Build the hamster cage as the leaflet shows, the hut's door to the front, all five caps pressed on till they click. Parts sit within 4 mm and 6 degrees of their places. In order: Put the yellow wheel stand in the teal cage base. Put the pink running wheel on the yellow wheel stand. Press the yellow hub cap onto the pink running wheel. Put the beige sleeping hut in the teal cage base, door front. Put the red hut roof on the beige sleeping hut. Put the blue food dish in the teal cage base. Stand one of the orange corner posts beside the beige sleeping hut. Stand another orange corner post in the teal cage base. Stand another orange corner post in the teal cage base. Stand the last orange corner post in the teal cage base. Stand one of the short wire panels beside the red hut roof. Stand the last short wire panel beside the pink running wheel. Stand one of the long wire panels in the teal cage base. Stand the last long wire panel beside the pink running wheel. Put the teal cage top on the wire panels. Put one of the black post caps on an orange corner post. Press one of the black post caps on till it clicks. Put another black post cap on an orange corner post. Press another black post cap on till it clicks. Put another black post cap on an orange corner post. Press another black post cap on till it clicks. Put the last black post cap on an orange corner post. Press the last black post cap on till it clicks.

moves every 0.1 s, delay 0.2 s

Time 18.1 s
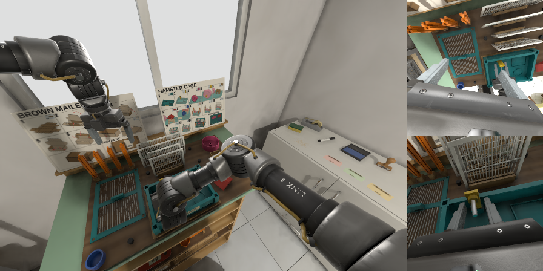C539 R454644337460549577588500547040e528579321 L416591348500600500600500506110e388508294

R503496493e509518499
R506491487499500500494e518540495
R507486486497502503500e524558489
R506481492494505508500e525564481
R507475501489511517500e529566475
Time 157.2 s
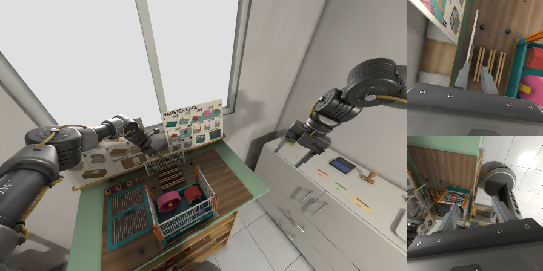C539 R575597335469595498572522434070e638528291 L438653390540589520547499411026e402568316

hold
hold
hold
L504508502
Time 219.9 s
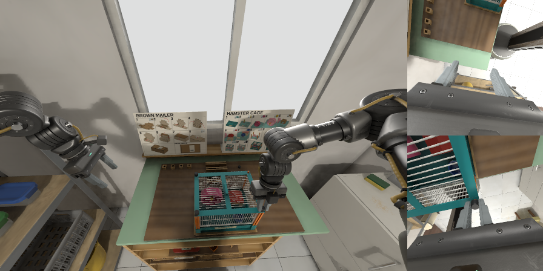C539 R558643310502598479600500506017e609544320 L414612324531595502506500400070e355538275

hold
hold
R500499500
R500493500
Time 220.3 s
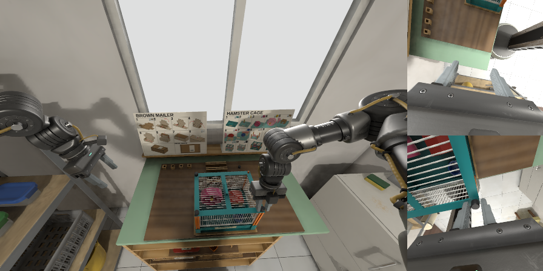C539 R558643310502598479600500506025e609544320 L414612324531595502506500400070e355538275

R500488500
R500487500
R500490498
R501495495
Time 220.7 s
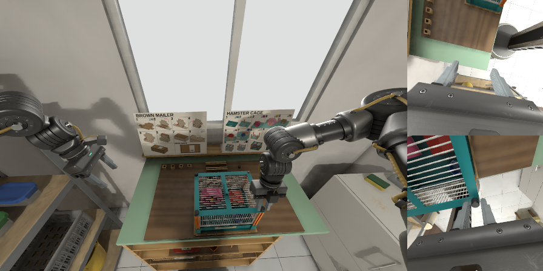C539 R557641310502598480600500506025e609543320 L414612324531595502506500400070e355538275

R501499493
R501501494
hold
hold
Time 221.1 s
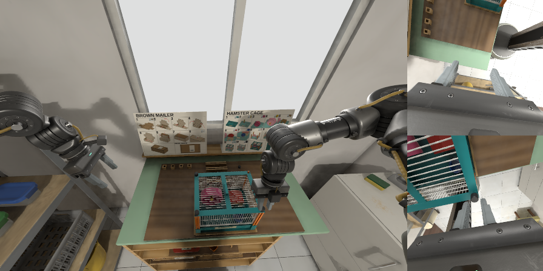C539 R558638309502598479600500506025e610541319 L414612324531595502506500400070e355539275

R500499499500500500475
hold
R500500500
hold
hold
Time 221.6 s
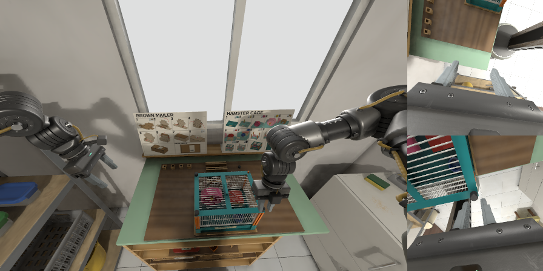C539 R558638308502598479600500506022e610541319 L414612324531595502506500400070e355538275

hold
hold
R500503500
R500507500
R500509500
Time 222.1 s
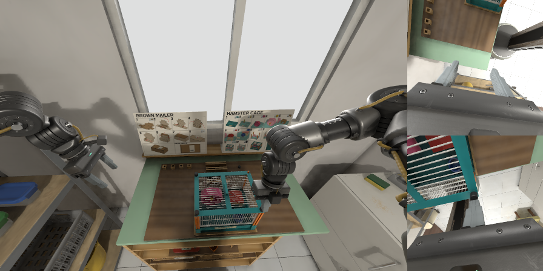C539 R558639308502598479600500506000e610541319 L414612324531595502506500400070e355538275

R500509500
R501510499
R501511499
R501511500
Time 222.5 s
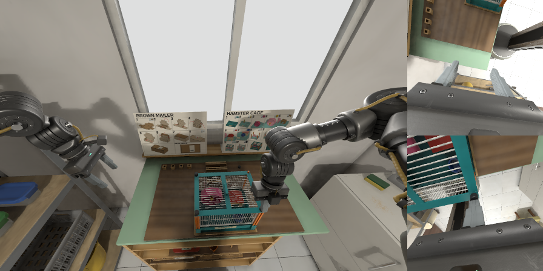C539 R558641308502598480600500507000e610543320 L414612325531595502506500400070e355539275

hold
hold
R502501500
R502491501e501490497
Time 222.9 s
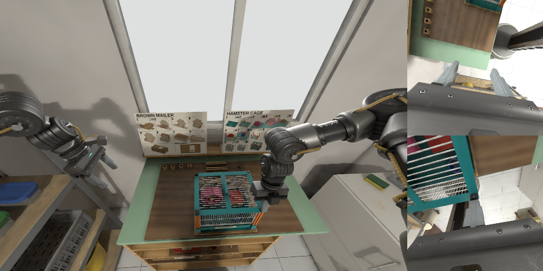C539 R558641309502598480600499507000e610543320 L414612325531595502506500400070e355539276

R501480509500500500500e503481495
R500473519503500500536e502476494
R500480536506500500500e501481496
R501491551508500501500
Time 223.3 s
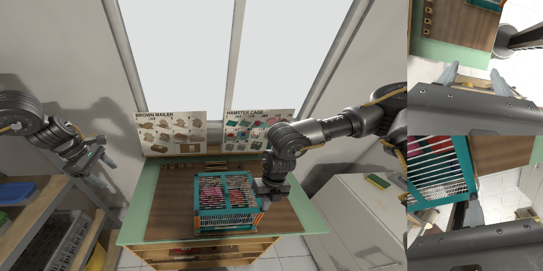C539 R558635310502598480600500507000e609539318 L414611324531595502506500400070e355538274

R502500564509500501500
R503503571510500501500
R503506573511500500500e487503508
R503510572512500500500e483506510
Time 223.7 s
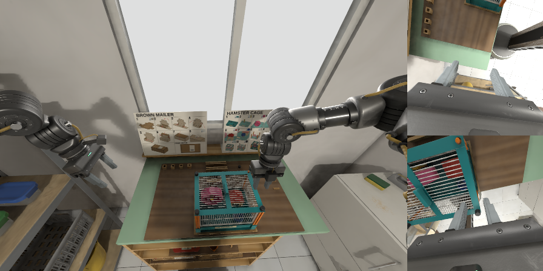C539 R558632330501600490600500506036e609535318 L414611325531595502506500400070e355538275

R502517569514500500500
R502524566514500501500
R502534562514500501500
R503542559514500501500
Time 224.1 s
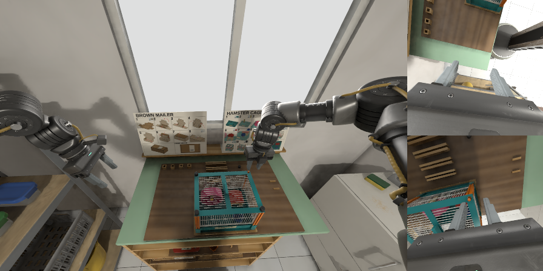C539 R559637357500600505600500506036e604538322 L414612324531595502506500400070e355538275

R503550552513500500500
R502554546513500500500e487550507 Le500500500
R501558539513500500500e487552504
R501559534513500501500
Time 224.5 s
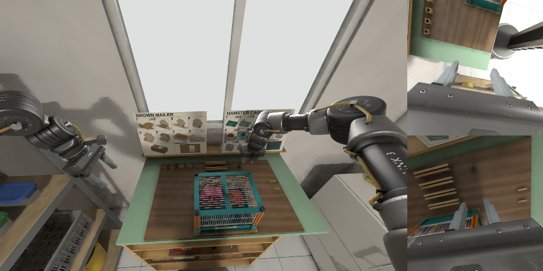C539 R560653379499598521600500506036e597551326 L414612324531595502506500400070e355538275

R501555530511500501500
R501548525510500501500
R500535519508500500500
R500523511505500500500e493527496
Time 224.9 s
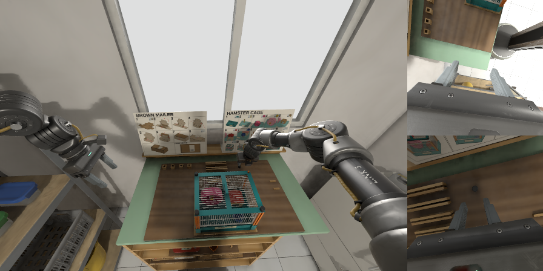C539 R560674392498594535600500506036e591570327 L414611324531595502506500400070e355538275

R499511505
R500505501
hold
hold
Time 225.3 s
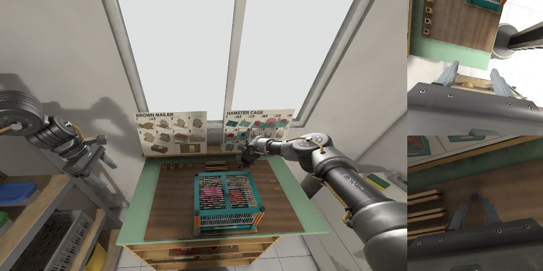C539 R560682396498592540600499506036e587581326 L414612324531595502506500400070e355538275

hold
R500505502
R500510504
R499515506501500500500
R499515507
